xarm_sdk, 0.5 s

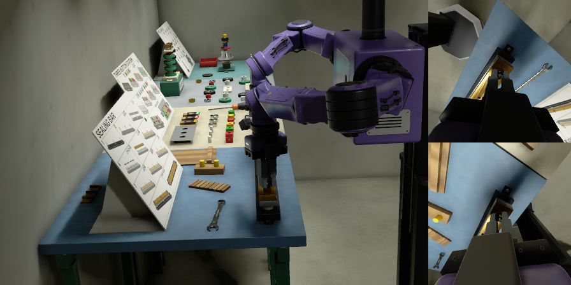R 345 -217 92, -1 0 -100, -79 -61 1, 12. L 352 212 92, 0 0 -100, 92 38 0, 12. Base. Camera 400 1592 655, 5 -95 -31, -100 -4 -6
right.set_servo_cartesian([344.7, -217.2, 91.7, 179.7, 0.1, -52.5])
right.set_gripper_position(109)
left.set_servo_cartesian([351.7, 212.4, 92.3, 179.8, 0.1, 112.6])
left.set_gripper_position(109)
base.move(0.0, 0.0, 0.0)

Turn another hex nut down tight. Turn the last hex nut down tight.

right.set_servo_cartesian([345.2, -217.2, 91.5, 179.7, 0.0, -49.3])
right.set_gripper_position(245)
left.set_servo_cartesian([351.9, 212.4, 92.5, 179.8, 0.1, 115.5])
left.set_gripper_position(245)
base.move(-0.1, 0.0, 0.0)
